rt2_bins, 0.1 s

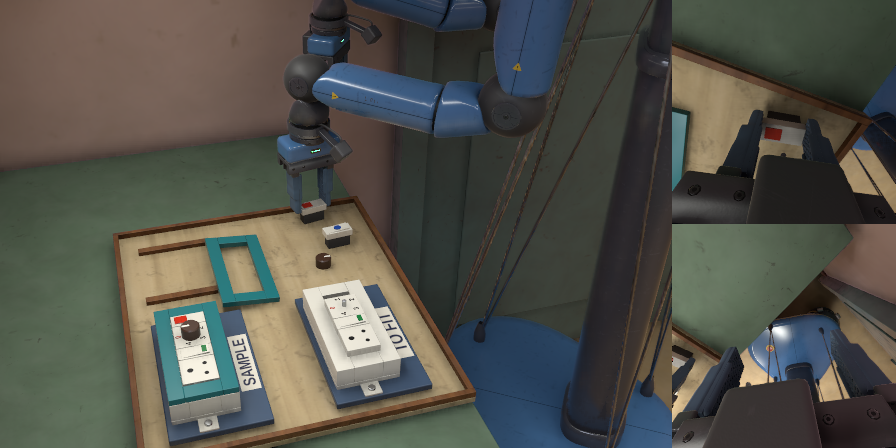R 461 -4 148, 0 0 -100, 0 -100 0, 94. L 419 207 47, 0 0 -100, -69 -73 0, 44. Base. Camera -25 1311 775, 28 -79 -55, -94 -34 0

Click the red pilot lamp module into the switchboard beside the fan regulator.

0 128 128 128 128 128 128 0 128 128 131 128 128 128 163 128 128 128
